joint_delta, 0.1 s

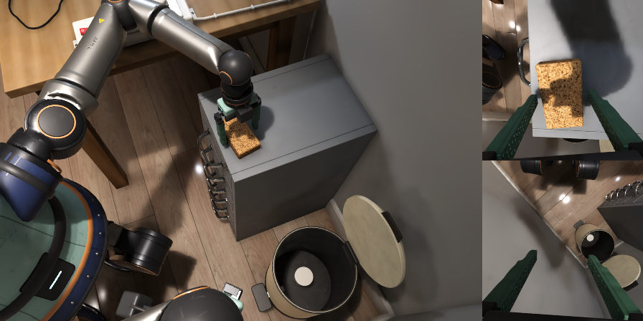R joints 132 -17 -125 28 -31 106 -139, 472 40 897, 0 0 -100, 0 100 0, 80. L joints 62 101 -61 113 97 -86 -22, 314 469 649, 5 -4 -100, 59 81 0, 80. Torso joints 26. Camera 501 50 1443, -17 40 -90, 92 40 0

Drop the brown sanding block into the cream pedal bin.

L494500491503495516501500
